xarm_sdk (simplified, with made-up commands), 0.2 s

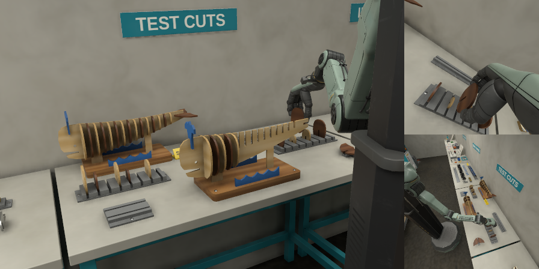R 768 -14 931, 7 3 -100, 93 35 8, 64, tips 19 14 149, 27 105 150, 5 89 148, -16 93 145. Base. Camera -574 341 1307, 95 2 -31, 1 -100 -5
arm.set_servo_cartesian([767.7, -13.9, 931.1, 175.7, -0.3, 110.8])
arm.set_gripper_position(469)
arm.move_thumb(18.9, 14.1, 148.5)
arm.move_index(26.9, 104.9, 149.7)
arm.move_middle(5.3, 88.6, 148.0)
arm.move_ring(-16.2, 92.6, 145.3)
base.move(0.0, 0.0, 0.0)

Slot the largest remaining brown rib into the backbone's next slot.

arm.set_servo_cartesian([741.6, 12.6, 963.0, 175.9, -0.4, 110.8])
arm.set_gripper_position(360)
arm.move_thumb(21.8, 38.8, 144.8)
arm.move_index(26.1, 82.2, 147.6)
arm.move_middle(5.3, 88.4, 147.9)
arm.move_ring(-16.3, 93.1, 145.2)
